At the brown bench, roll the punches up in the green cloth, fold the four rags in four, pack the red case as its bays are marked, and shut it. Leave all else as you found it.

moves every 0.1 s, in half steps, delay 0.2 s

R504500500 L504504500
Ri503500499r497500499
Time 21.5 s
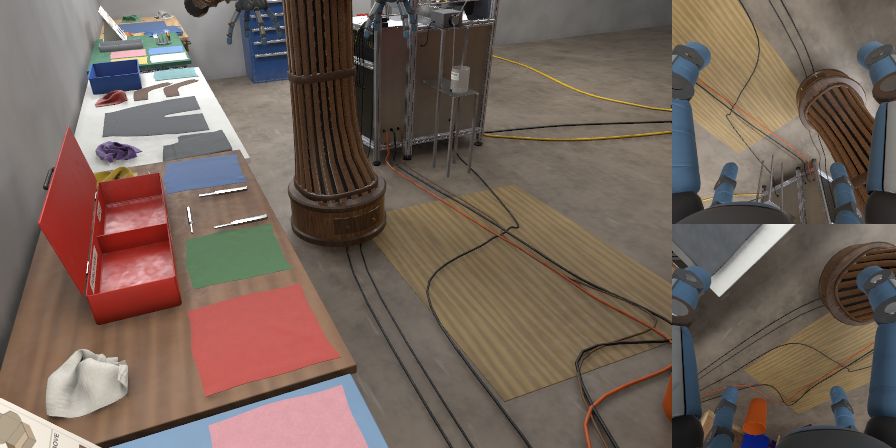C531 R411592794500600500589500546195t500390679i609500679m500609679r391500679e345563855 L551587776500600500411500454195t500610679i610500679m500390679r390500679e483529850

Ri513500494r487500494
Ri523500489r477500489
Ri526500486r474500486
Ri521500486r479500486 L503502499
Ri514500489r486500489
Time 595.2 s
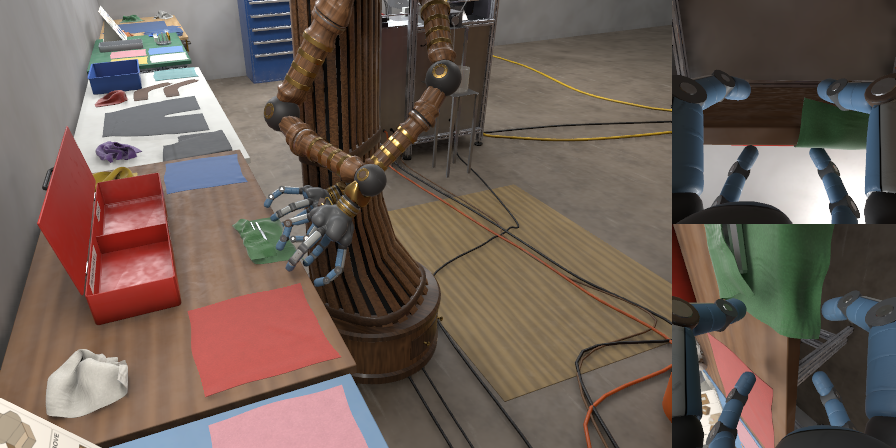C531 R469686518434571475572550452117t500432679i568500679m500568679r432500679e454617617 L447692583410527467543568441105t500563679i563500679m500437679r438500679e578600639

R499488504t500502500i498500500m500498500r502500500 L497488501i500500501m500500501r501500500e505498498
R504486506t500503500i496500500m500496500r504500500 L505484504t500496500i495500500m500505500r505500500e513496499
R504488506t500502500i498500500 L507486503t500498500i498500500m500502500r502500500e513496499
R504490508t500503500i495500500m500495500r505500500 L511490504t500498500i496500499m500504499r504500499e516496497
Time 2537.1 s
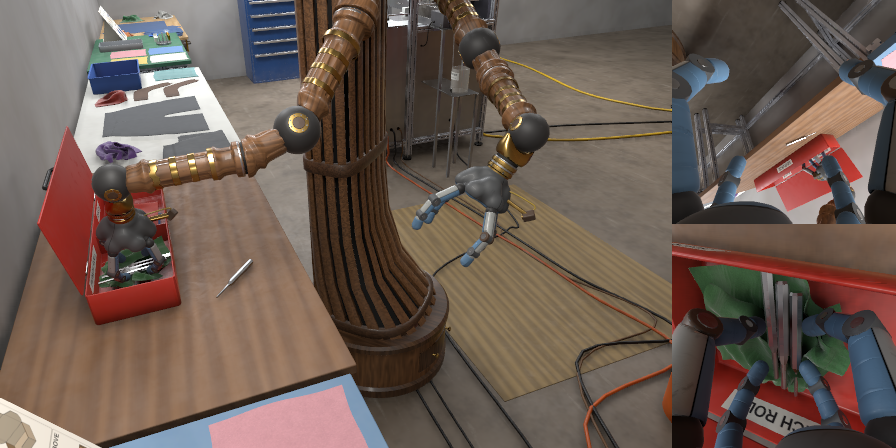C531 R366677511484594530468524409063t500459679i541500679m500542680r459500679e474596525 L558651490443581485529502404159t500589679i590500679m500410679r410500679e594571603

R502484501m500498499
R501482498
R501478498m500500499
R503470499m500501500
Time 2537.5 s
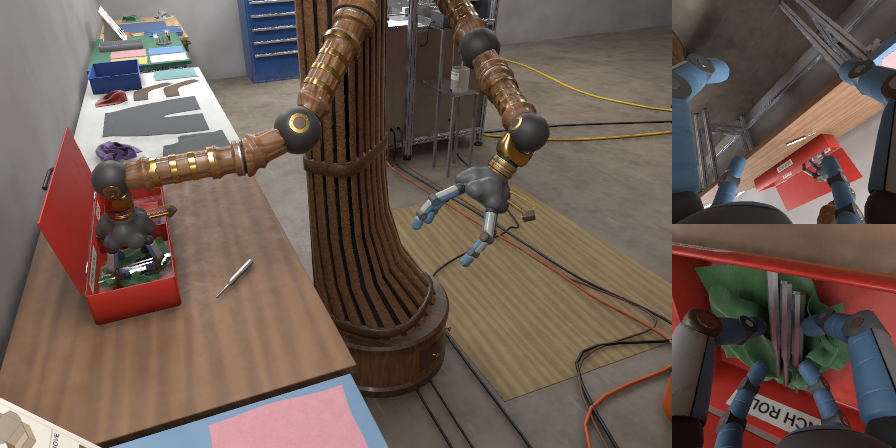C531 R366675511484594530468524409062t500459679i541500679m500541679r459500679e474596525 L558651490443581485529502404159t500589679i590500679m500410679r410500679e594571603

R503466499
R501464498
R505462493496500499500t500501500i498500499m500499500r501500500e502484484
R514458486489498496500t500505498i493500497m500495498r506500498
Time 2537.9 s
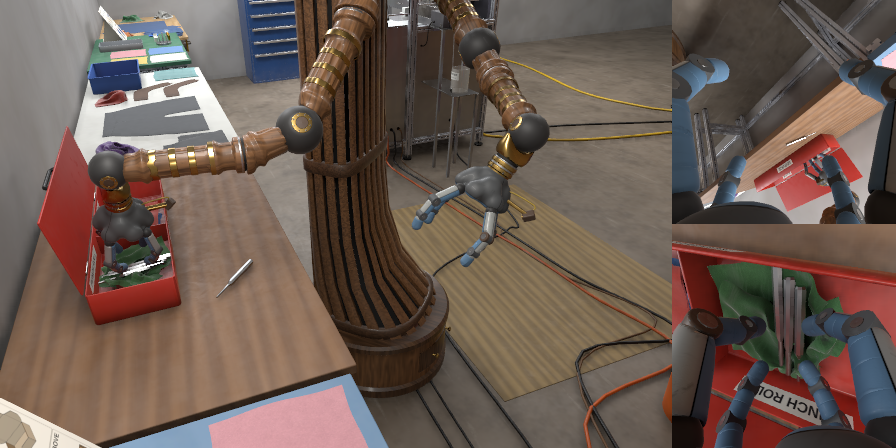C531 R366669510484594530468524409063t500459679i541500679m500541679r459500679e476596523 L558651490443581485529502404159t500589679i590500679m500410679r410500679e594571603

R523454479485498494500t500504500i497500500m500496500r504500500
R525452478483498494500t500503499i496500499m500496499r504500499
R524452477483498494500t500499501i502500501m500501501r499500501
R521454478484498492500t500501500i500501500m500500501r500500501
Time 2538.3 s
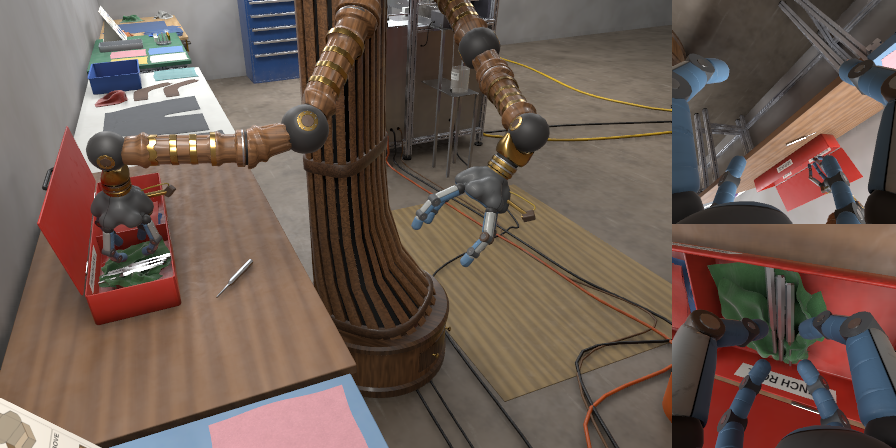C531 R370660506486597522469517406055t500463678i537500678m500537678r463500678e479594520 L558651490443581485529502404159t500589679i590500679m500410679r410500679e594571603

R529462479485496494500t500505499i493500498m500493498r507500498
R546478479490492498500t500502500i498500500m500498500r502500500
R561492480493490502500t500503499i495500499m500494498r506500498e560522495
R565496480495488502500t500498501i502500502m500502502r498500502
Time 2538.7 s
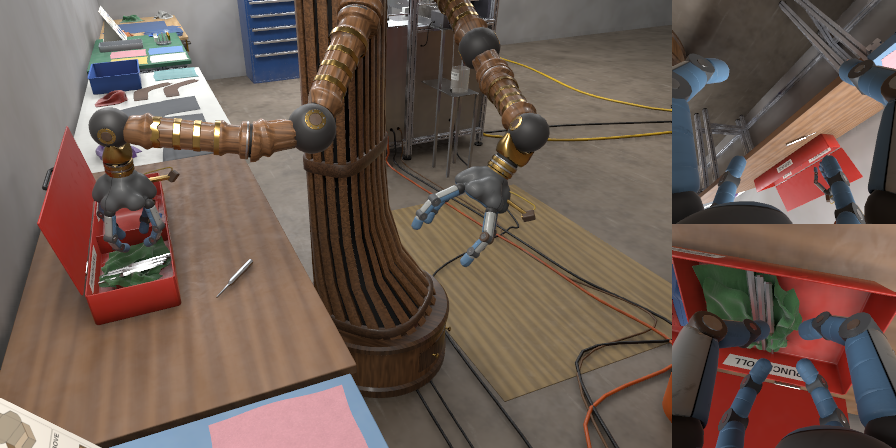C531 R376651500489599510473507404049t500466678i534500677m500534678r466500678e483593516 L558651490443581485529502404159t500589679i590500679m500410679r410500679e594571603

R565498480495488502500r498500501
R563498479495488502500i503500501
R563498481495488502500m500501500
R563496481493488502500
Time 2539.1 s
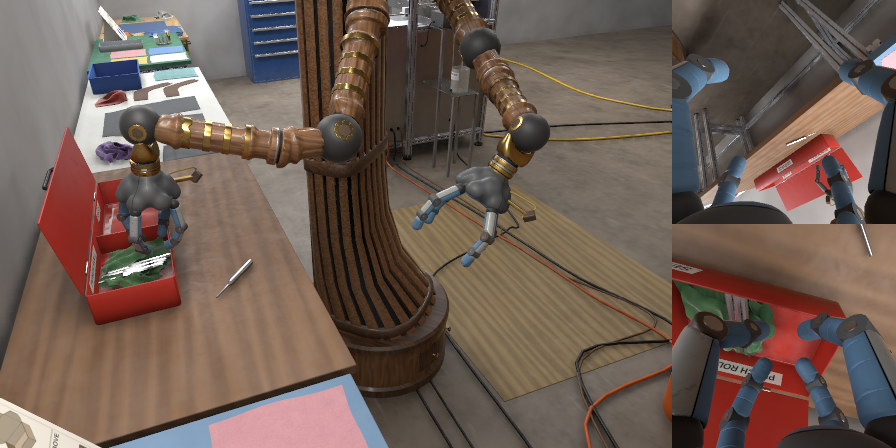C531 R390650494486599505481502402051t500464679i535500679m500535679r465500679e497599517 L558651490443581485529502404159t500589679i590500679m500410679r410500679e594571603

R551496485493490502500e546516509
R526498495
hold
hold
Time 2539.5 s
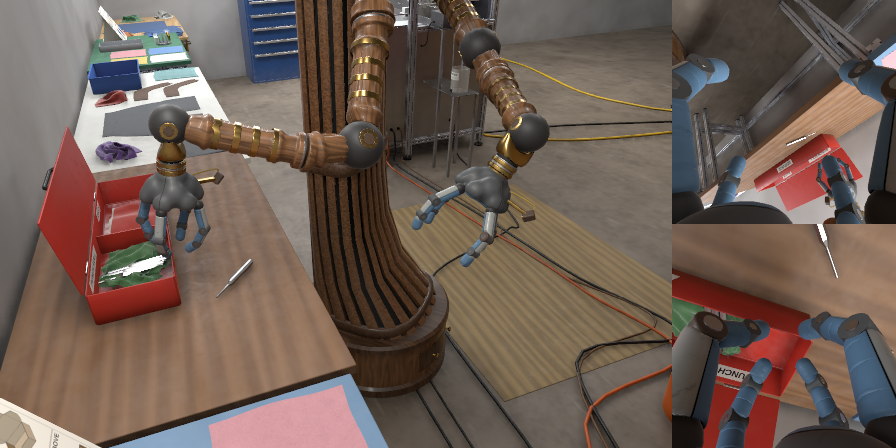C531 R402650490483599499489497401051t500464679i536500679m500535679r465500679e510605520 L558651490443581485529502404159t500589679i590500679m500410679r410500679e594571603

hold
hold
R523504513500488500500
R544510525500478500500
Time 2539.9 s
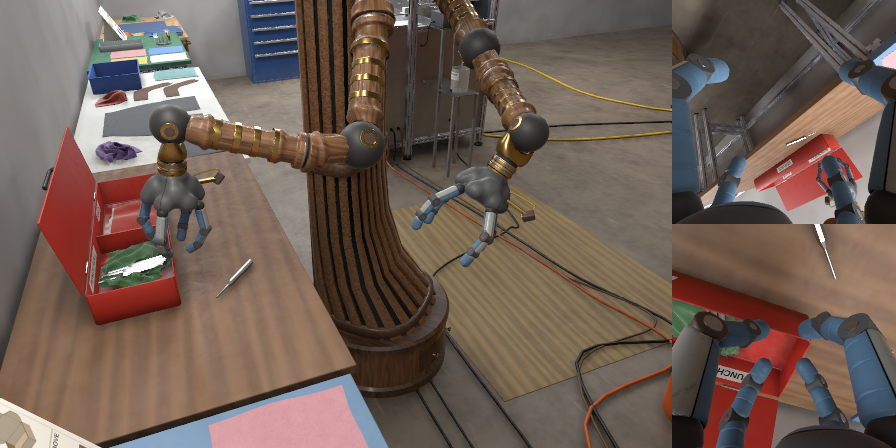C531 R402650490483599499489497401051t500464679i536500679m500535679r465500679e510605520 L558651490443581485529502404159t500589679i590500679m500410679r410500679e594571603

R553514530499474502500
R553514530500472500500
R553514530500472500500
R549516529501474498500
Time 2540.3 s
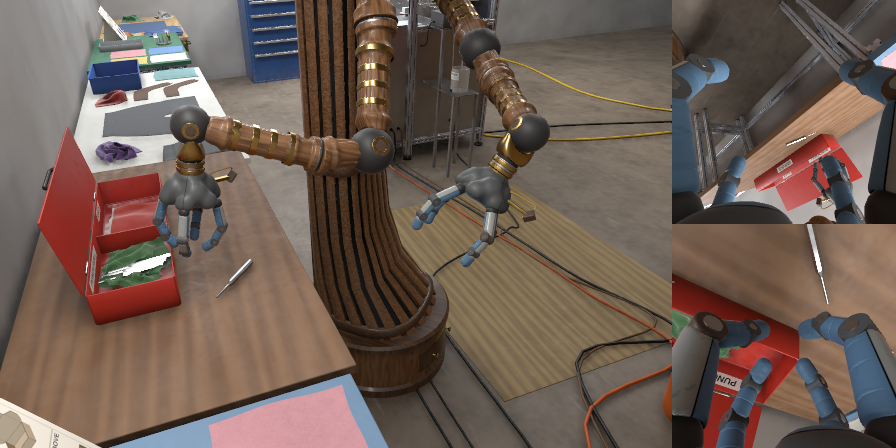C531 R411652494483598496505497400052t500464679i536500679m500535679r465500679e517612528 L558651490443581485529502404159t500589679i590500679m500410679r410500679e594571603

R538524523501480496500
R530534518503486493500e510514525
R525538514504488491500
R525536514504488491500
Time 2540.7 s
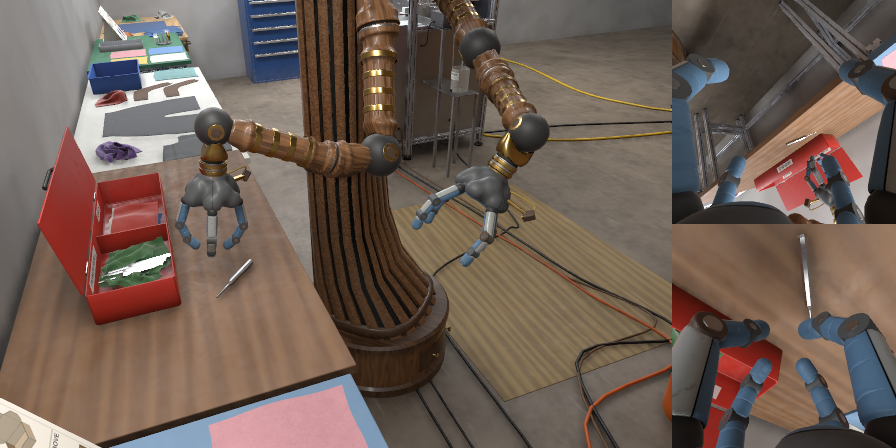C531 R421657499484599494522498403052t500464679i536500679m500535679r465500679e523620541 L558651490443581485529502404159t500589679i590500679m500410679r410500679e594571603

R524534515504488491500
R523534517505490491500
R524536515503490493500
R522534515503490493500
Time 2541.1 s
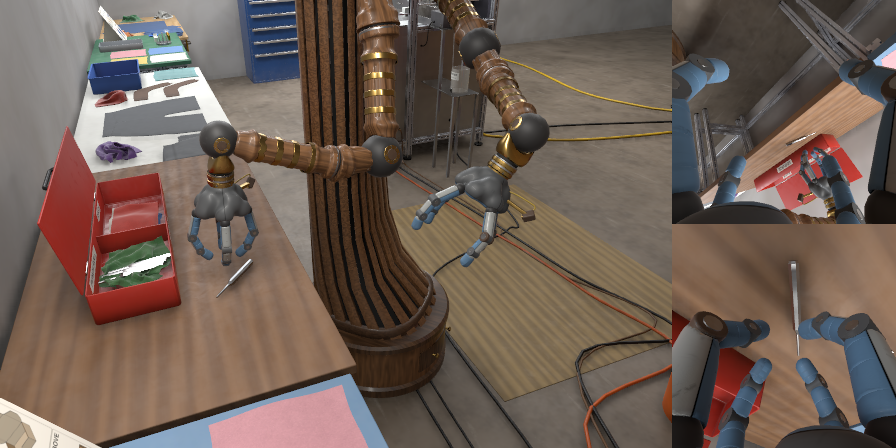C531 R427665502491600496531499405052t500464679i536500679m500535679r465500679e524623546 L558651490443581485529502404159t500589679i590500679m500410679r410500679e594571603

R514528509503492493500
R503524503502498494500
R499522502501500496500e499494487
R499520502501500496500
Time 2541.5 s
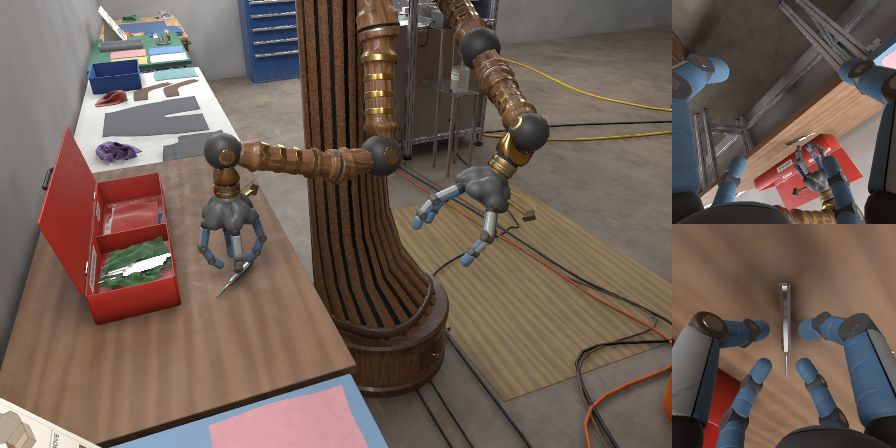C531 R431672504496600499537500407052t500464679i536500679m500535679r465500679e524625551 L558651490443581485529502404159t500589679i590500679m500410679r410500679e594571603

R499520502501500496500
R499520504501500496500
R499514504
R499508502
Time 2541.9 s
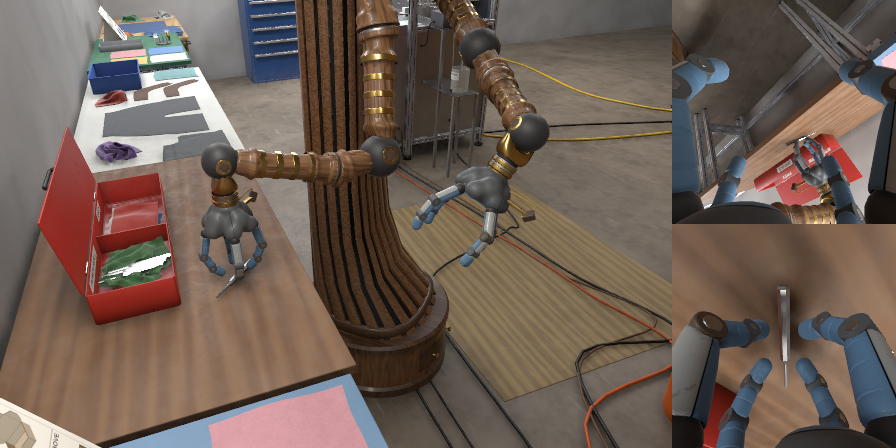C531 R431677504499600500537500407052t500464679i536500679m500535679r465500679e524625550 L558651490443581485529502404159t500589679i590500679m500410679r410500679e594571603

R499504502
R499504504
R499506504
R499506502
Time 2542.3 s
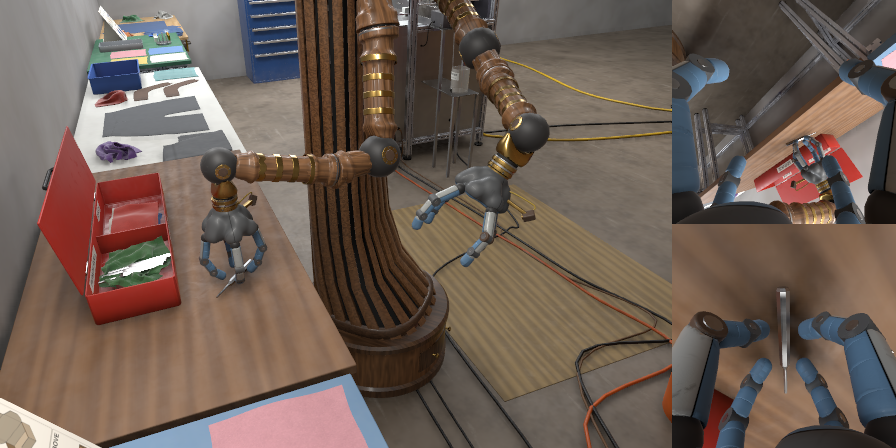C531 R431680504499600500537500407052t500464679i536500679m500535679r465500679e523625550 L558651490443581485529502404159t500589679i590500679m500410679r410500679e594571603

R499506502
R500504504
R500502504
R499500502
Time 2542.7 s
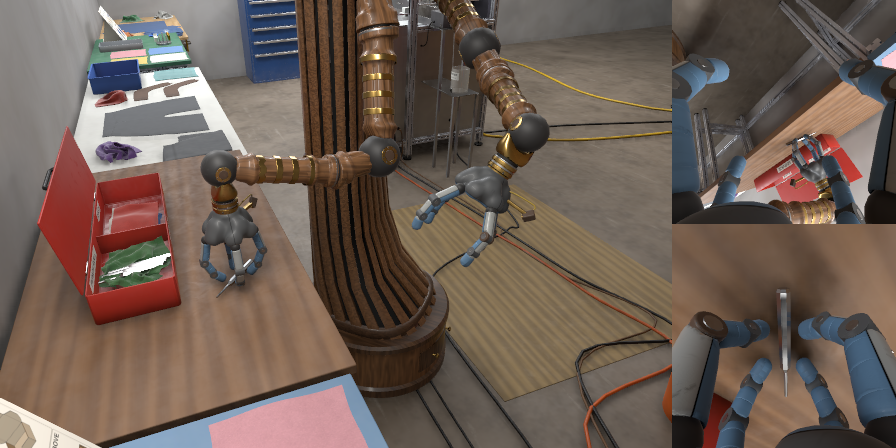C531 R431681504500600500537500407052t500464679i536500679m500535679r465500679e523625550 L558651490443581485529502404159t500589679i590500679m500410679r410500679e594571603

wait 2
Rt500503500i498500500m500498500r502500500
Rt500505500i496500500m500496500r504500500
Ri496500500m500496500r504500500
Rt500504500i496500500m500496500r505500500
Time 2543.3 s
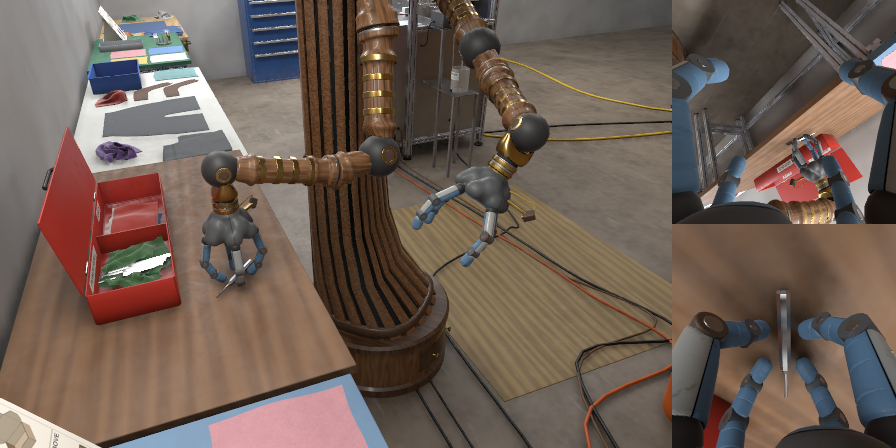C531 R431682504499600500537500407049t500466679i535500679m500534679r465500679e523625551 L558651490443581485529502404159t500589679i590500679m500410679r410500679e594571603

Rt500502499i497500499m500497499r504500499
Rt500507497i489500496m500489496r511500496
Rt500512495i483500492m500483492r516500492
Rt500511495i484500492m500484492r516500492
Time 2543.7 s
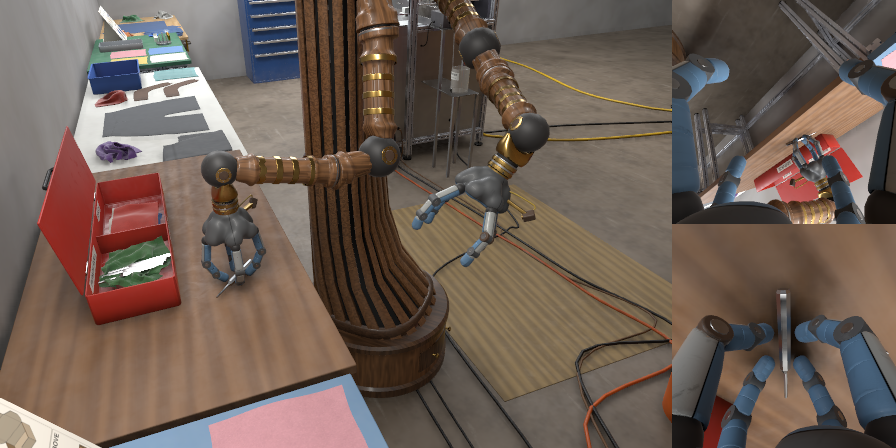C531 R431682504499600500537500407039t500471678i530500678m500530678r471500678e523625551 L558651490443581485529502404159t500589679i590500679m500410679r410500679e594571603

Rt500497503i504500504m500508504r495500504
Rt500495503i506499504m499505503r495501503
Rt500496502i504499502m499503502r497501502
R499502502t500502499i497500499m500495499r503500499
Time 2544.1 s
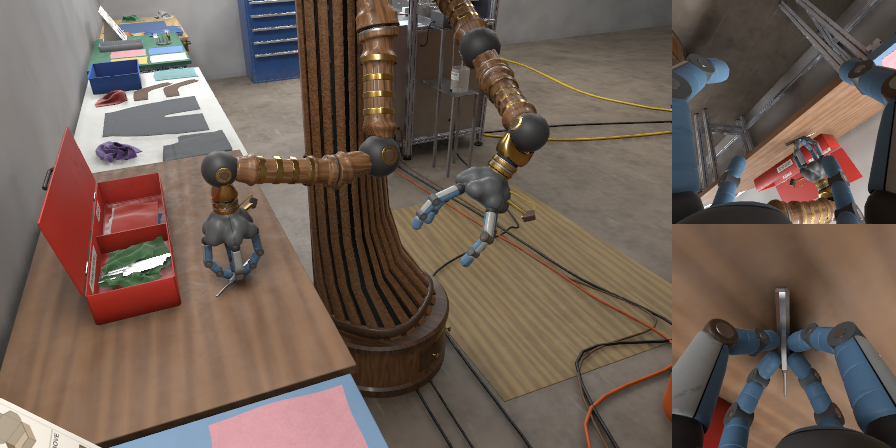C531 R431681504499600500537500407025t500477676i521500675m501522675r479499676e523625551 L558651490443581485529502404159t500589679i590500679m500410679r410500679e594571603

Rt500504498i495500498m500494498r505500498
Rt500500502i502500503m500506503r495500503
Rt500500501i501500500m499500500r501501500
Rt500505498i493500496m499492496r508501496
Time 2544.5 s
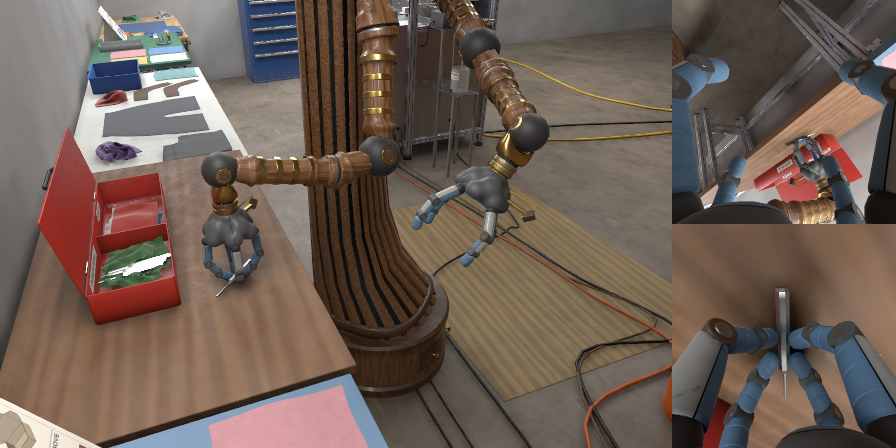C531 R431682504499600500537500407024t500477676i521500676m501521676r479499676e523625551 L558651490443581485529502404159t500589679i590500679m500410679r410500679e594571603

Rt500508495i486500492m500485492r515500492
R499500504t500508495i488499494
R500502504t500507496i492498497m498491496r509502496
R500504504i493496497m496493497
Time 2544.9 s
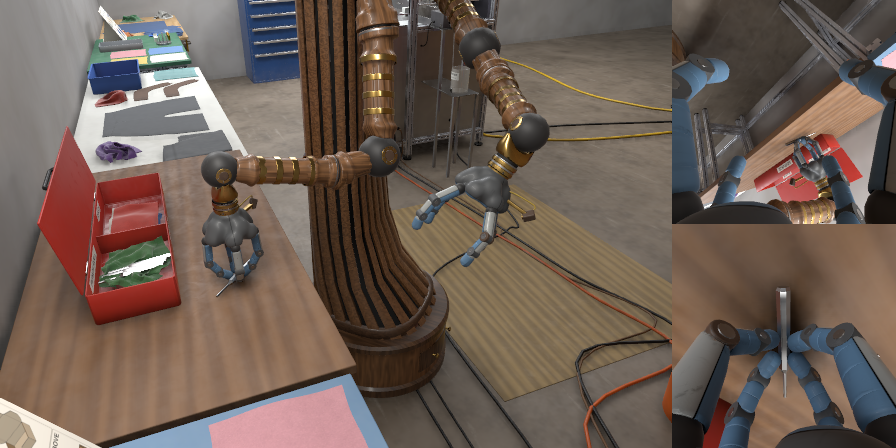C531 R431682504499600500537500407018t500480676i517502674m502517674r483498674e523625551 L558651490443581485529502404159t500589679i590500679m500410679r410500679e594571603

hold
R499506504i493495496m495493497
Ri493494496r508504496
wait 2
R499504504i493493496m494493497
R499500504
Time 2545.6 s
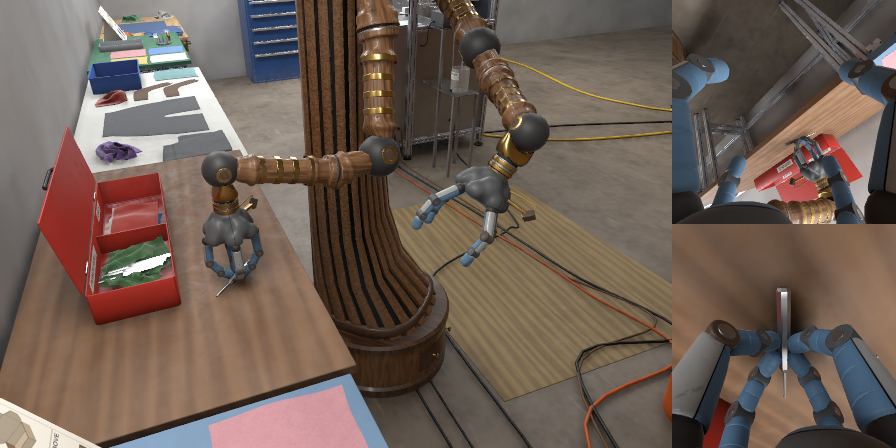C531 R431682504499600500537500407016t500481675i517502674m503517674r484498674e523625551 L558651490443581485529502404159t500589679i590500679m500410679r410500679e594571603

R499496504
R499494504i492492496m493493496r508505496
R499490502i492491496r508506495
R501486503r509506495
R501484503i491499495m498491495r509502495
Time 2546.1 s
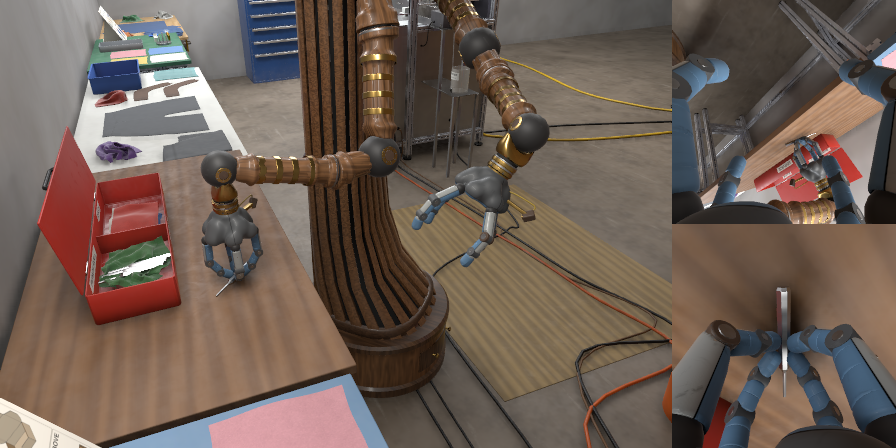C531 R431681504500600500537500407015t500482674i517502674m502516675r484498675e523625551 L558651490443581485529502404159t500589679i590500679m500410679r410500679e594571603

R499486504
R499490504
R499494502
hold
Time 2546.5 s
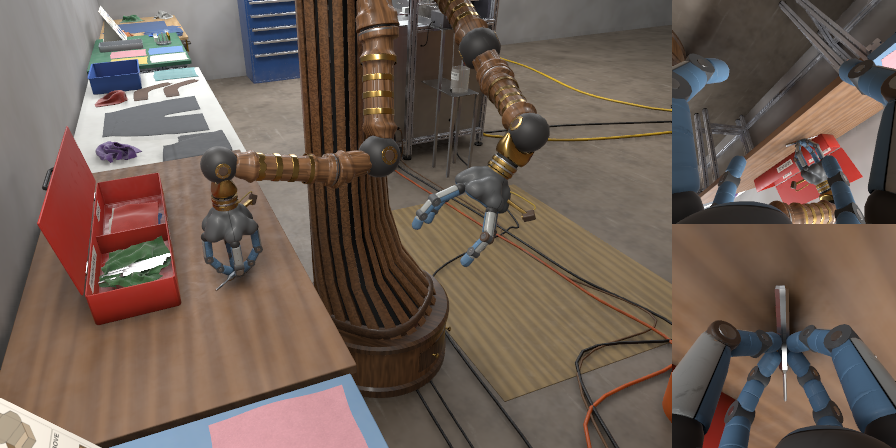C531 R431679504499600500537500407013t500483674i516502675m503515674r484497675e523625550 L558651490443581485529502404159t500589679i590500679m500410679r410500679e594571603

hold
R496476500499500502500
R492454499499500504500
R491446501498500506500e503490480
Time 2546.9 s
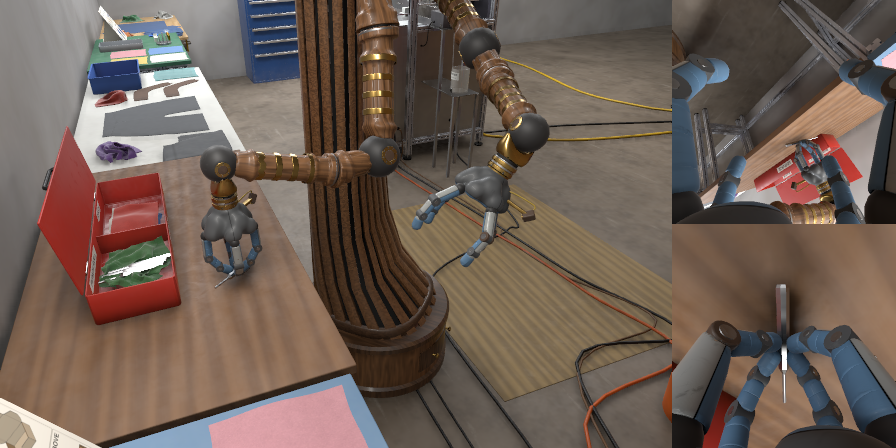C531 R431678504499600500537500407013t500483674i516502675m503515674r484497675e523625550 L558651490443581485529502404159t500589679i590500679m500410679r410500679e594571603

R489450502497500507500
R482454513495504507500
R473456526496506505500
R468458533498508506500
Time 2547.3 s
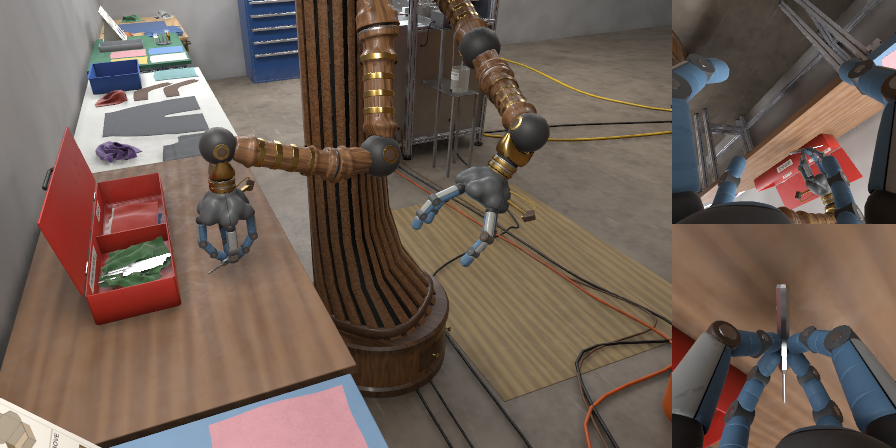C531 R428667503494600498536500407013t500483674i516502675m503515674r484497675e523624548 L558651490443581485529502404159t500589679i590500679m500410679r410500679e594571603

R468458533497508507500
R471458532497508507500
R467460530498508506500
R455474524497508503500e476484467
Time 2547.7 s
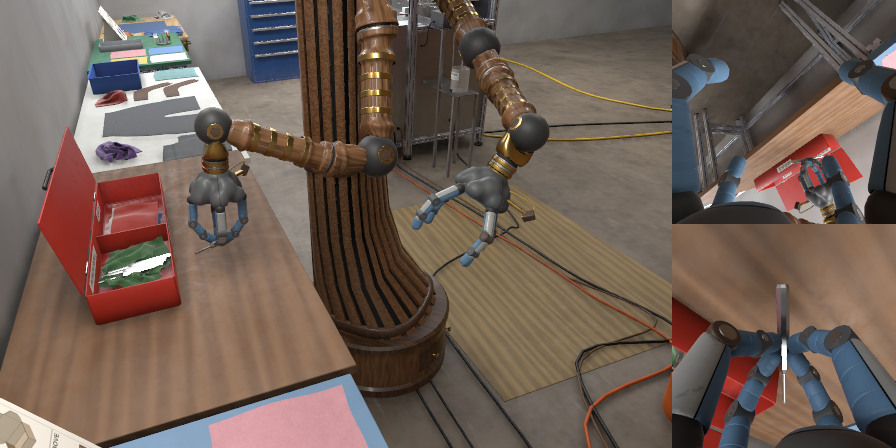C531 R422658510489599496531499405013t500483674i516502675m503515674r484496675e521623547 L558651490443581485529502404159t500589679i590500679m500410679r410500679e594571603

R442488517498508499500e464476454
R436494512501508498500e454472453
R434494510501508498500e450470456
R436494510501508498500
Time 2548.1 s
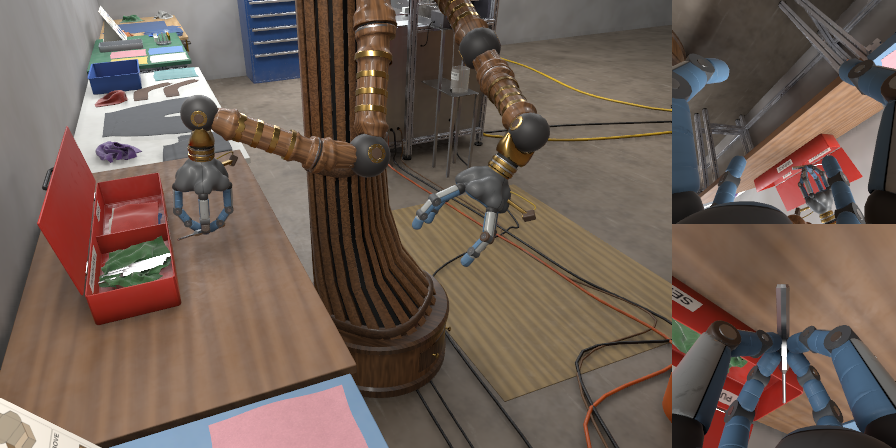C531 R411653514488599495525498403013t500483674i516502675m503515674r484496675e515620541 L558651490443581485529502404159t500589679i590500679m500410679r410500679e594571603

R436492510501508498500
R436492512501508498500
R438492513499510497500
R436494510498508499500
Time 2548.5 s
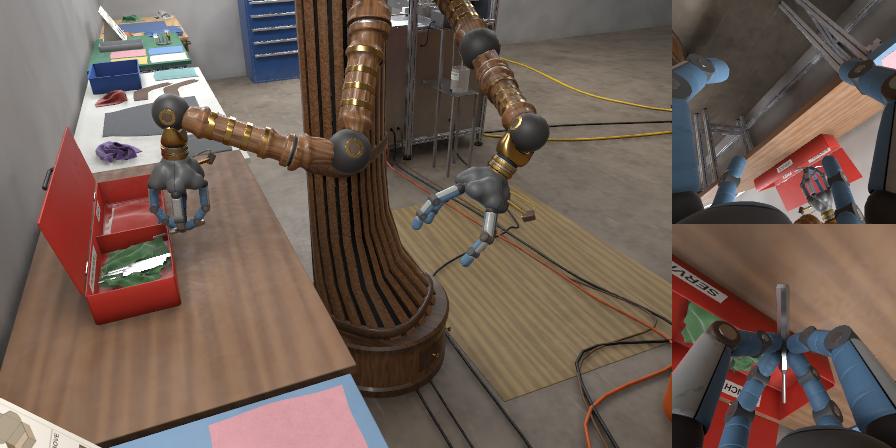C531 R397652516491600497519499402013t500483674i516502675m503515674r484496675e504614533 L558651490443581485529502404159t500589679i590500679m500410679r410500679e594571603

R438494511500508500500
R444498513501506498500
R451502516501506498500e454470487
R453504517501506498500
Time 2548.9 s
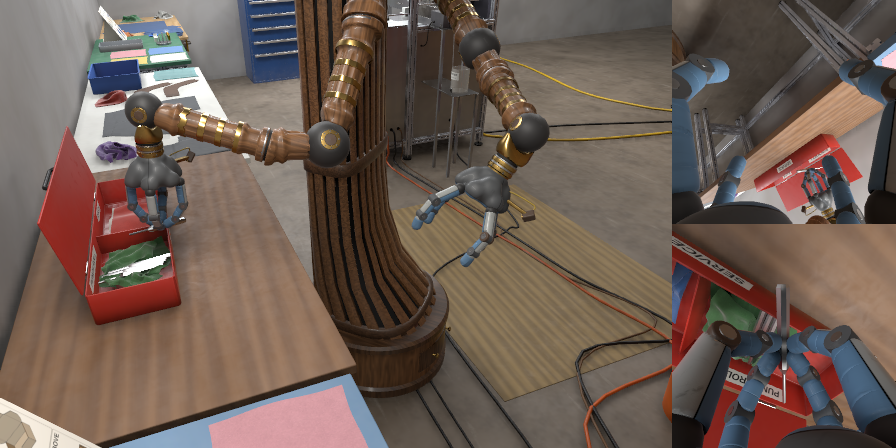C531 R384652518493600497513498401013t500483674i516502675m503515674r484496675e491607528 L558651490443581485529502404159t500589679i590500679m500410679r410500679e594571603

R456502515501504496500
R455504517501504496500
R454504515501504498500
R455504517501504498500
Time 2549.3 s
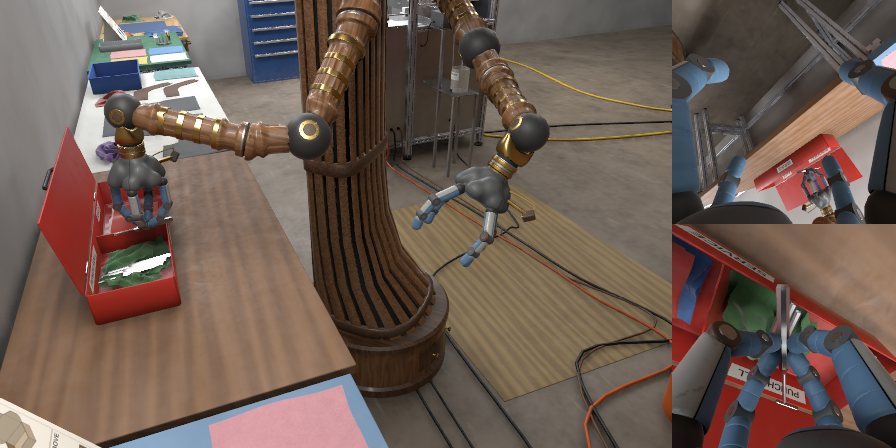C531 R374653521496600499509499400013t500483674i516502675m503515674r484496675e480601527 L558651490443581485529502404159t500589679i590500679m500410679r410500679e594571603

R458504516499504497500
R474512512497504497500
R492520505495504496500
R499524502493504495500
